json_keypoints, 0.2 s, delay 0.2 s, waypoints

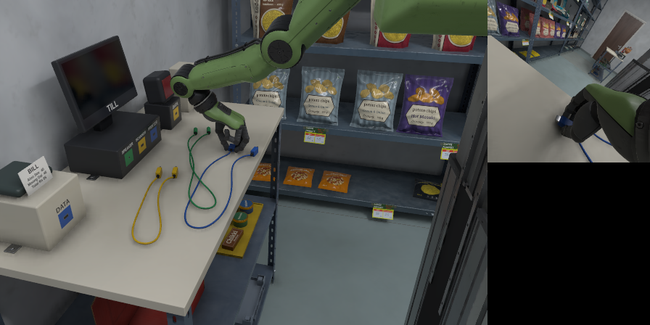R 420 -369 15, -1 -7 -100, -100 -6 1, 12, tips 14 34 124, 23 61 125, 5 60 125, -10 40 59. Base. Camera 206 633 539, 15 -86 -49, -98 -18 0
{"arm": {"points": [421.0, -360.7, 134.2, 436.4, -368.4, 14.4, 404.3, -370.3, 14.7], "thumb": [14.1, 33.6, 124.2], "index": [23.4, 61.0, 125.5], "middle": [5.5, 60.4, 124.7], "ring": [-9.8, 40.2, 59.2]}, "base": [0.0, 0.0, 0.000]}

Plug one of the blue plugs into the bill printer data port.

{"arm": {"points": [420.4, -361.1, 150.5, 429.0, -369.0, 30.7, 409.0, -370.4, 31.0], "thumb": [18.3, 63.9, 110.6], "index": [21.6, 45.4, 118.9], "middle": [5.1, 47.6, 118.1], "ring": [-9.8, 41.2, 57.1]}}
